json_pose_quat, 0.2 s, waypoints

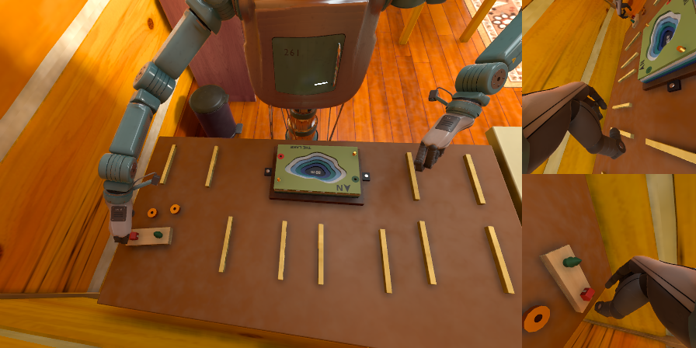R 637 -506 85, 9 -48 -87, 98 20 -1, 19, tips 15 23 125, 16 71 125, 6 44 74. L 417 320 139, 45 8 -89, -66 71 -26, 28, tips 16 -17 107, 16 -76 107, 6 -43 74. Base. Camera 745 -11 722, -44 -16 -89, -11 99 -12
{"right": {"position": [0.637, -0.506, 0.085], "rotation": [0.193, 0.610, 0.752, -0.160], "gripper": 0.019, "thumb": [0.015, 0.023, 0.125], "index": [0.016, 0.071, 0.125], "middle": [0.006, 0.044, 0.074]}, "left": {"position": [0.417, 0.320, 0.139], "rotation": [0.228, -0.380, 0.895, -0.050], "gripper": 0.028, "thumb": [0.016, -0.017, 0.107], "index": [0.016, -0.076, 0.107], "middle": [0.006, -0.043, 0.074]}, "base": [0.000, 0.000, 0.000]}

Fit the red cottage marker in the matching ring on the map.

{"right": {"position": [0.641, -0.511, 0.078], "rotation": [0.200, 0.611, 0.748, -0.163]}, "left": {"position": [0.417, 0.328, 0.139], "rotation": [0.232, -0.374, 0.897, -0.038]}}
